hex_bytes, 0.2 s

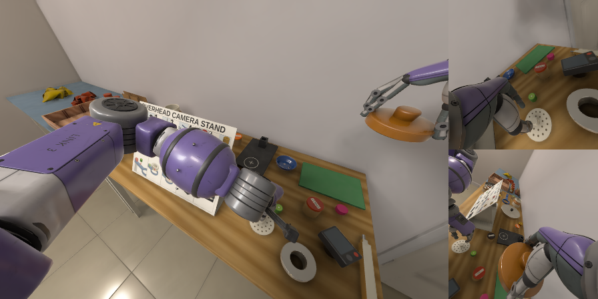R 366 155 278, 0 100 0, -57 0 82, 96, tips 15 -11 123, 21 104 125, 4 103 125, -13 99 122. L 123 418 218, 0 100 0, -64 0 -77, 18, tips 15 -24 125, 15 -70 126, 7 -43 74, -10 -40 66. Base. Head 20 40. Camera 1298, 0 64 77, 100 0 0

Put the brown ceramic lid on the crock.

8008008008008008001D180A7F37FF7F980E8008008008007F87F38008027FC829800800800D09800800800800800800800800800800800800800800800800800
